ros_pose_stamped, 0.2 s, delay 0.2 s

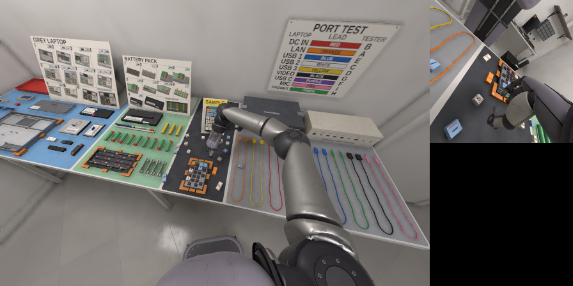R 500 -64 44, 0 0 -100, -77 64 0, 14, tips 14 21 91, 14 58 92, 5 37 62, -8 34 55. Base. Head -8 52. Camera 126 -12 608, 61 -8 -79, -14 -99 0
pose: {position: {x: 0.5003, y: -0.0640, z: 0.0443}, orientation: {x: -0.425, y: 0.905, z: 0.002, w: 0.000}}
gripper: {position: 0.0142}
thumb: {thumb_x: 0.0140, thumb_y: 0.0207, thumb_z: 0.0906}
index: {index_x: 0.0140, index_y: 0.0585, index_z: 0.0920}
middle: {middle_x: 0.0055, middle_y: 0.0365, middle_z: 0.0622}
ring: {ring_x: -0.0081, ring_y: 0.0337, ring_z: 0.0552}
base: {forward: 0.0000, left: 0.0000, turn_left: 0.000}
head: {pan: -0.140, tilt: 0.909}

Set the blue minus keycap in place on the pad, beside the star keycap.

pose: {position: {x: 0.5321, y: -0.1205, z: 0.0142}, orientation: {x: -0.295, y: 0.955, z: 0.004, w: -0.001}}
gripper: {position: 0.0140}
thumb: {thumb_x: 0.0141, thumb_y: 0.0202, thumb_z: 0.0904}
index: {index_x: 0.0137, index_y: 0.0588, index_z: 0.0924}
middle: {middle_x: 0.0055, middle_y: 0.0371, middle_z: 0.0618}
ring: {ring_x: -0.0081, ring_y: 0.0337, ring_z: 0.0553}
base: {forward: -0.0001, left: 0.0000, turn_left: 0.000}
